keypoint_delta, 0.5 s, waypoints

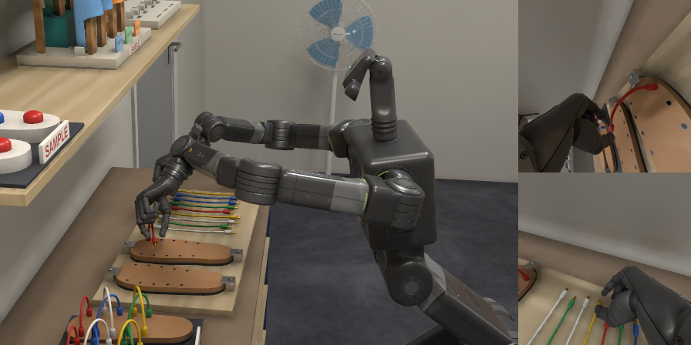R -236 827 1921, -5 88 -47, -99 0 10, 9, tips 15 30 124, 15 65 125, 6 44 75, -10 40 66, -21 39 60. L -230 804 1616, 18 74 -65, 97 -1 25, 10, tips 15 -29 125, 15 -64 126, 6 -44 75, -10 -41 66, -22 -39 59. Base. Camera 911, 1 37 93, 100 -3 0

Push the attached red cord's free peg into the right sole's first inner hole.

R500500500504500499495500500t500500500i500501500m500500500r500500500l500500500 L501511496495500499503500501t500497500i500503500m500501499r500500500l500500500 B500500500
